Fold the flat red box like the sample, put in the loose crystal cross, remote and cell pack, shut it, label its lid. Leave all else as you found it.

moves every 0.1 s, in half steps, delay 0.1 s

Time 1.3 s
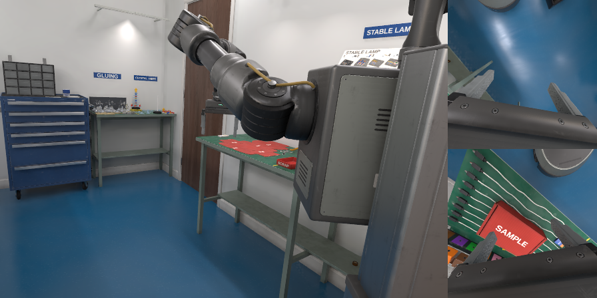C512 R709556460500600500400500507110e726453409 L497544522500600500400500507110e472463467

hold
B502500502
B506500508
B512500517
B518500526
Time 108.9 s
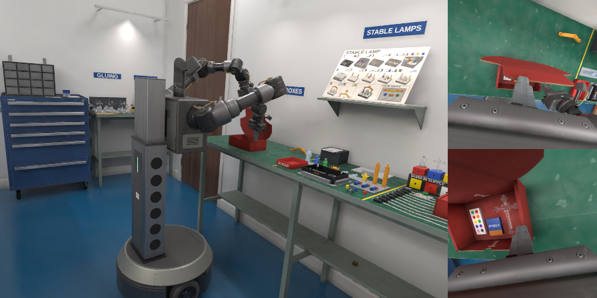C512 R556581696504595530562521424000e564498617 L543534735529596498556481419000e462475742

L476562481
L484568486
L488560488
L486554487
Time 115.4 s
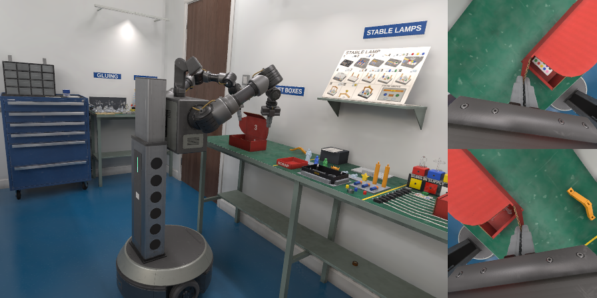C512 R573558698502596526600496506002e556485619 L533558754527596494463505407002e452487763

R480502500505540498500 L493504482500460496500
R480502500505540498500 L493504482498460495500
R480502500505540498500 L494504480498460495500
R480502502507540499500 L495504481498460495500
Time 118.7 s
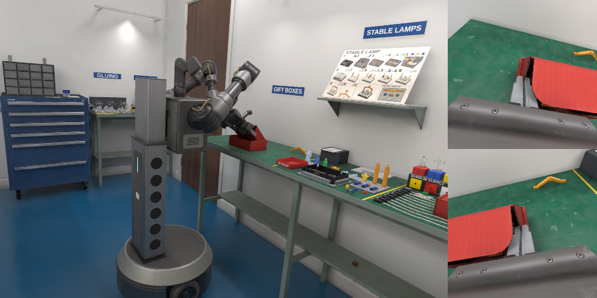C512 R554572696568554550560498420002e531481649 L525572736568554549558501418002e475479726

hold
L500500500
L491494496497500501500
L477484488
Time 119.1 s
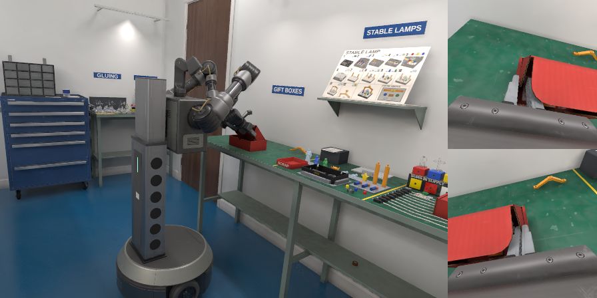C512 R554572696568555549560498420002e531481649 L525572736568554549558501418016e475479726

L462476497495498507500
L454480519489498515500
L466476542481498522484
L496464549476498529500
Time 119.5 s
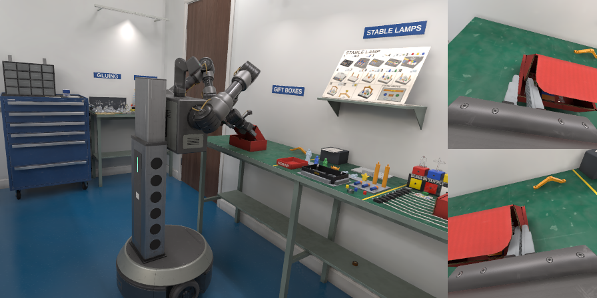C512 R554572696568554550560498420002e531481649 L519569735565559548559501419016e468474731

L528450541475500533500
L550444526475502533500
L563448510475502533500e486502511
L575462498477500533500
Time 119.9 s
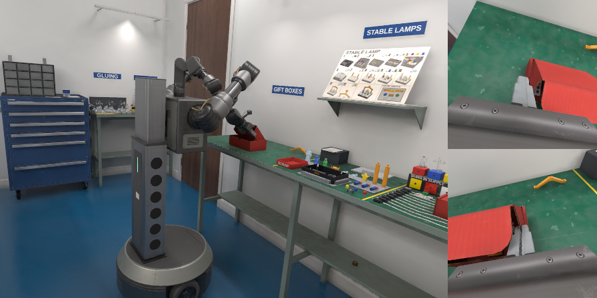C512 R553572696568555549560498420002e531481649 L520561744552577538559500420000e448473752

L580480487477500533500
L577494475477500533500
L569510462475500533500
L559526449477500533500
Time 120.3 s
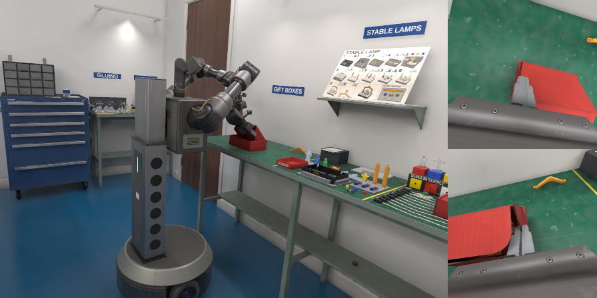C512 R554572696568555549560498420002e531481649 L537555742529593521559500419000e459476746

L551538444477500532500
L548542440478500530500
L539540450481500522500
L528542460489500515500
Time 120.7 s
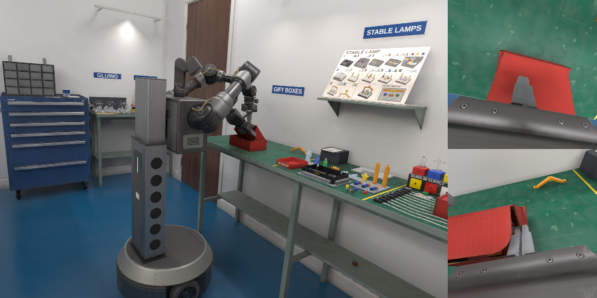C512 R554572696568555549560498420002e531481649 L548561732507600505559500419000e479486730

L515538476495500507500
L506530485
R499500502500500500514 L502518495
L501510498
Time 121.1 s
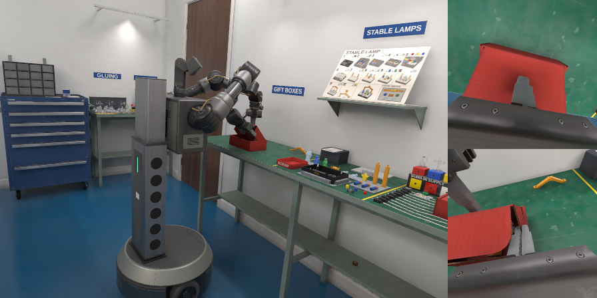C512 R554572696568555549560498420002e531481649 L552569725500600500559500419000e487494723

L499506497
hold
R492494492
R481484483e470472498
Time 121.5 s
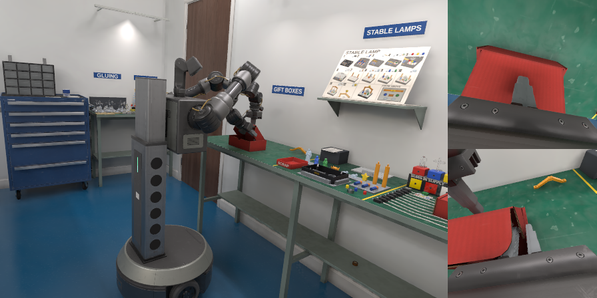C512 R554572696568555549560498420016e531481649 L553570725500600500559500419000e487495723

R481478468498500505500e479460473
R497478451492502514500e520458428
R510468448489504519484
R511446461489502519500
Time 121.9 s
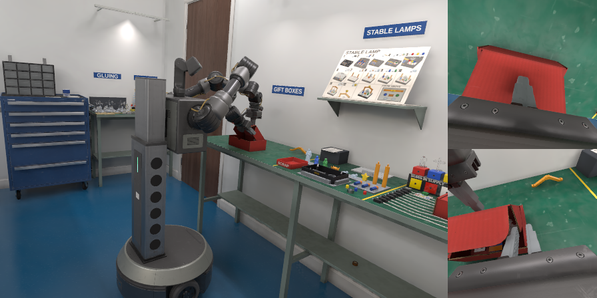C512 R551569690566558548560499420016e529474643 L552570725500600500559500419000e487494723

R496426483488500517500
R479414504490500513500
R463428530494500508500
R449458556
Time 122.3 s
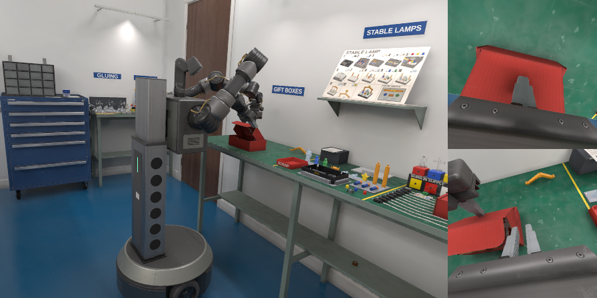C512 R552558685559568543559500419015e534465621 L553570725500600500559500419000e487494723

R446488568499500502500e446490559
R454500561
R471518542 L498502499
R489546526 L497502497
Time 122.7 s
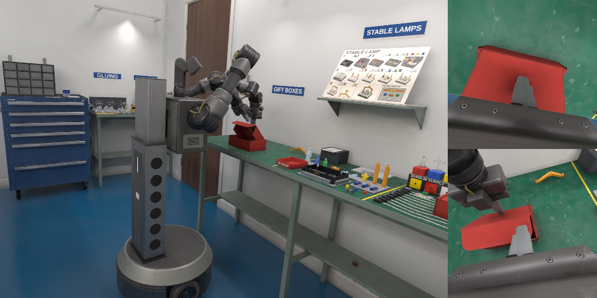C512 R541550697557571541559500419000e525462628 L552570725500600500559500419000e487494723

R503562514 L498506495
R507554510 L498506499
R503544503 L496506498
R496548498e498522534 L495504498
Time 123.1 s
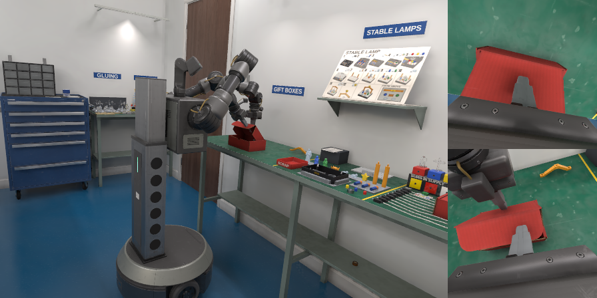C512 R540559701557571541559500419000e525468638 L552570725500600500559500419000e487494724

R495552496 L495506496
R498554499 L495508498
R502550501 L493512497
R505542502 L495514498
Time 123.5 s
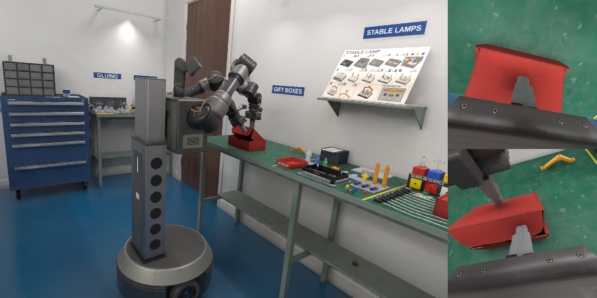C512 R539570701557571542559500419000e525473645 L551572724500600500559500419000e486495725

R504530502 L493516495
R500520500 L492520492
R498516499 L494522493
R499514497 L495520496
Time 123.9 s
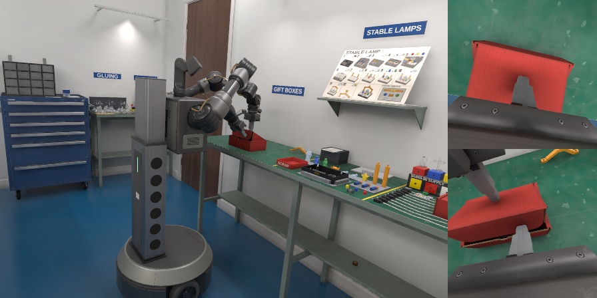C512 R539576701557571542559500419000e526477649 L549574723500600500559500419000e485495728

R501506492502502501500 L497520497
R505492485503504503500 L495522496
R512474468507508510536 L497524497
R519458447513512515500 L497526497
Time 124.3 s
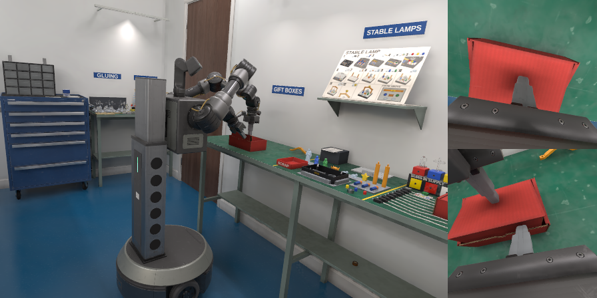C512 R539578699557571542558501419000e526478650 L549577723500600500559500419000e486496729

R532450431518514519500e556460387 L498524499
R549450428521516522500e573470357 L500520500
R564454428520516524500e584490338 L501510503
R571458428520518524500e586510324 L499496506
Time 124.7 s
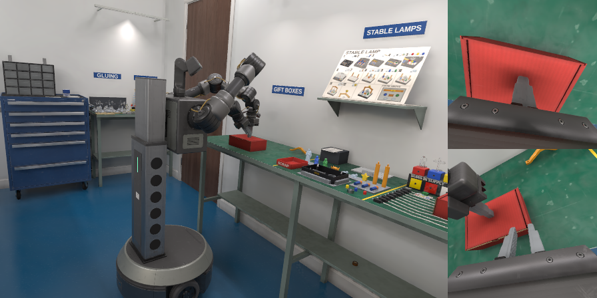C512 R544570689553573544551515415023e537471629 L548581722500600500559500419000e486498731

R574462430520518524500e575528319 L494478519
R575464432521518522500e561544319 L485458535
R581468435521518522500e549558327 L471450551
R587480442521518522500e539574345 L460456566
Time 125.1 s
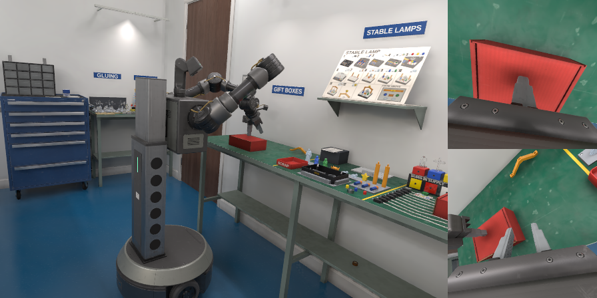C512 R558562674546574549536535413036e552476593 L548579724500600500559500419000e484496732

R594492449520518524500e531582365 L454466580
R600504456522518525500e524586386 L451474588
R602508462523518523500e517586405 L450476585
R600508461521518522500e517592422 L451478577
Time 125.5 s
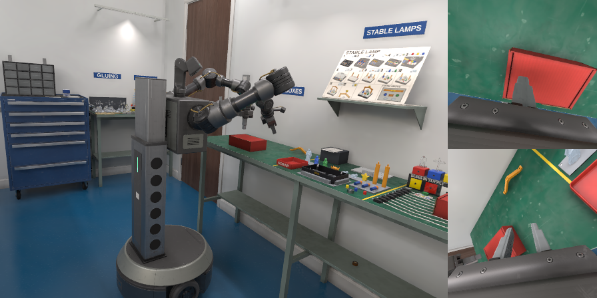C512 R576558663540574554518552416036e559491565 L540571738500600500559500419000e475489742

R601508459521518522500 L459480563
R603508458521518522500 L474486543
R603508460521516522500 L484494526
R603508460521516522500
